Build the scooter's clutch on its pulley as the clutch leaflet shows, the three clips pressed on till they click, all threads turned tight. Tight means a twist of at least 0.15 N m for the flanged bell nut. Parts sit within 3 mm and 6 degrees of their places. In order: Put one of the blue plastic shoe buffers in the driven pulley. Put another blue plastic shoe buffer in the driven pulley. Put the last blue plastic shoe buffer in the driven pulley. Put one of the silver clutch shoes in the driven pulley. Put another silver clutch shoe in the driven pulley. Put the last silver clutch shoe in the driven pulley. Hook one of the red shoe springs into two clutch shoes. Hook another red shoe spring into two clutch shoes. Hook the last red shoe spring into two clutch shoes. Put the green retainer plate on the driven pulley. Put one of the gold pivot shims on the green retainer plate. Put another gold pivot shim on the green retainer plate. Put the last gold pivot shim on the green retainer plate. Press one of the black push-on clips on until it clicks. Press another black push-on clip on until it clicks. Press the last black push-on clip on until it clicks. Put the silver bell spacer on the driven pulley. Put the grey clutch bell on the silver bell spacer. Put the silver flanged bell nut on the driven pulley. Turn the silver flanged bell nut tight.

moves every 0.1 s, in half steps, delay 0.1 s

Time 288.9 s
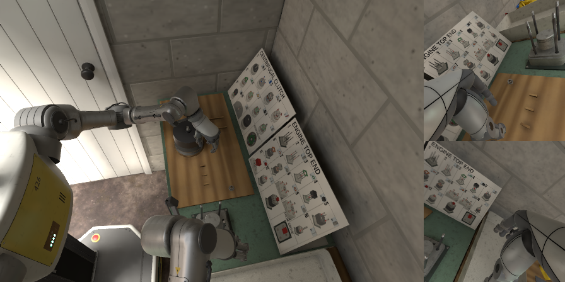C555 R507681286500600500600500507104t509490633i525612635m507613635r489613631e478641198 L501726392498600497413499549021t514475634i516424636m507453580r489456572e407717423

L547524442501514496500t500502500i500502500m500500501e548512462
L547524442499514494500t500500501i500501500m500500501
L547524442499514494500t500496499i500503499m500500501
L547524444501512496500t501485497i501514496m500500497r500500498
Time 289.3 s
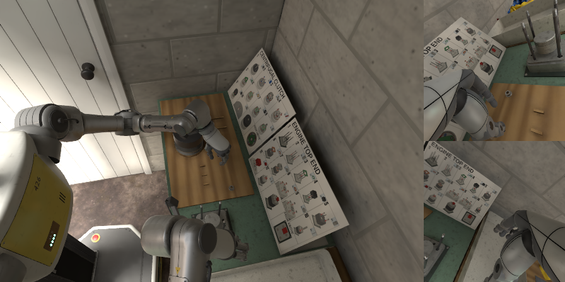C555 R507681286500600500600500507104t509490633i525612635m507613635r489613631e478641198 L511732380501600498418502558018t514474634i517427635m507453581r489456571e417719416

L547524444501510496500t500498500i499499500m500500499r500500501
L548526446499508496500t500495500i500502500r500501500
L544528448499506496500t499506501i499492502m500500502r500500502
L531530462
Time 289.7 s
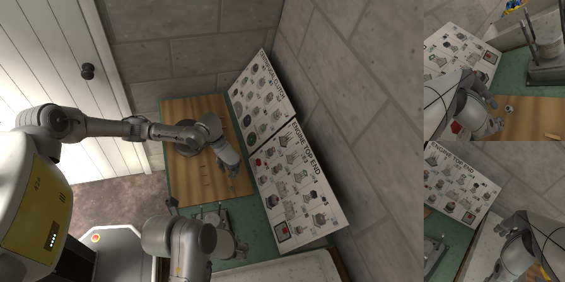C555 R507681286500600500600500507104t509490633i525612635m507613635r489613631e478641198 L522738369502600498423503563008t516467634i517432634m507453579r489457571e426720409

L517530476t499504501
L505520491
hold
hold
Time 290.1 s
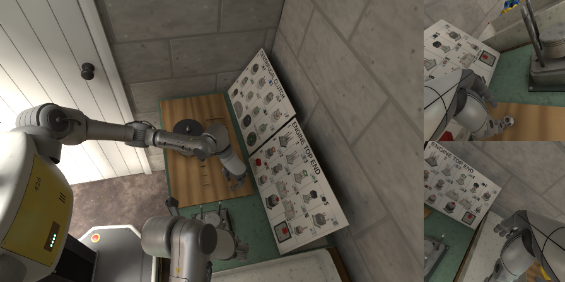C555 R507681286500600500600500507104t509490633i525612635m507613635r489613631e478641198 L526743365503600498423504564015t515471634i516428635m507453581r489456572e427721406

hold
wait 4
L498498500
R498494500
R498490500e500494500 L498500500e501496494
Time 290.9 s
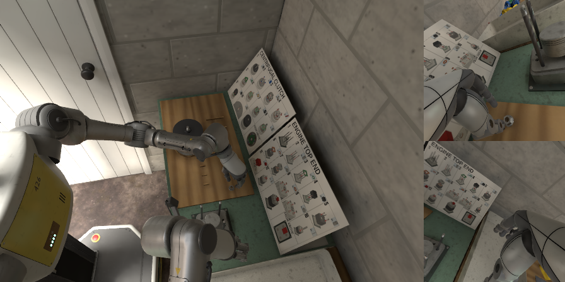C555 R507681286500600500600500507104t509490633i525612635m507613635r489613631e478641198 L526743365503600498423504564014t515471635i516428635m507453581r489456572e426721406

R498484498e500488500 Le499490492
R498480498e500482500 Le497484492
R496476499e500480500 Le497482492
R496472501e500476502 Le497480492
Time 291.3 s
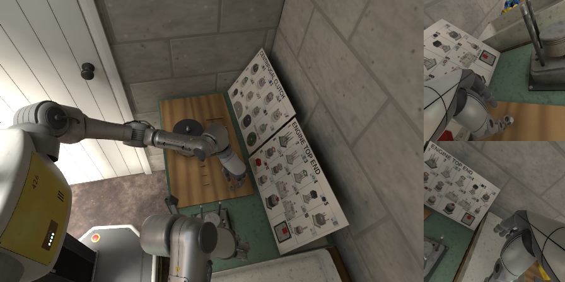C555 R507677286500600500600500507104t509490633i525612635m507613635r489613631e478637198 L525743365503600498423504564014t515471635i516428635m507453581r489456572e425719405

R498468500e500472502 Le497476492
R498464500e500468500 Le495472491
R498460498e500464500 Le495470491
R498458498e500462500 Le495468489
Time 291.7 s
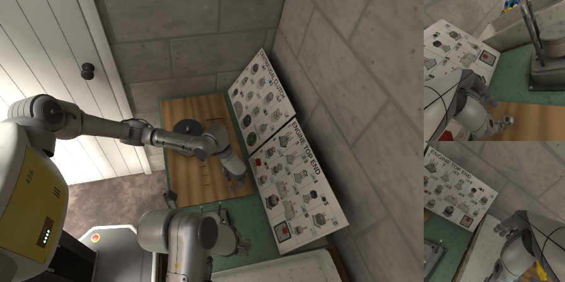C555 R507670286500600500600500507104t509490633i525612635m507613635r489613631e478630198 L526743365503600498423504564014t515471635i516428635m507453581r489456572e424713404

R498456498e500460500 Le495466489
R498454500e500458502 Le495464489
R498454500e500458502 Le497464488
R498452500e500456502 Le497464488
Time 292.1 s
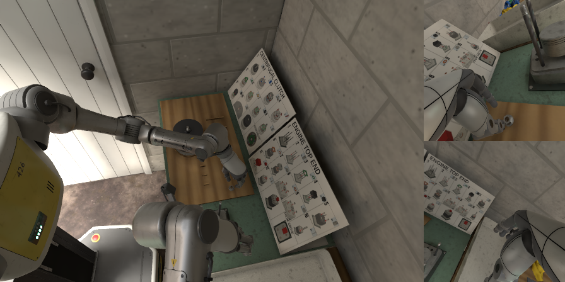C555 R507661286500600500600500507104t509490633i525612635m507613635r489613631e478621198 L526743365503600498423504564014t515471635i516428635m507453581r489456572e422706402

R498450500e500456502 Le497464488
R496450499e500456500 Le498464488
R496452499e500458500 Le500464488
R498454498e500458500 Le500462488
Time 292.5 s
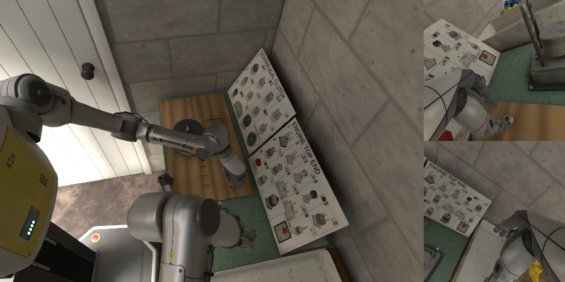C555 R507651286500600500600500507104t509490633i525612635m507613635r489613631e478612198 L525743365503600498423504564014t515471635i516428635m507453581r489456572e421699400

R498454500e500458502 Le502460488
R498456500e500460502 Le502460488
R498458500e500462502 Le502462488
R498462498e500464500 Le504462487
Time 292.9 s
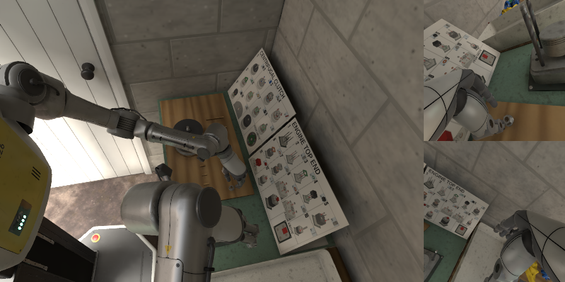C555 R507643286500600500600500507104t509490633i525612635m507613635r489613631e478603198 L525743365503600498423504564014t515471635i516428635m507453581r489456572e420691398

R496466499e500466500 Le504462487
R496468501e500470500 Le506466487
R498472500e500476502 L498496498e507474489
R498478500e500482502 Le507480491
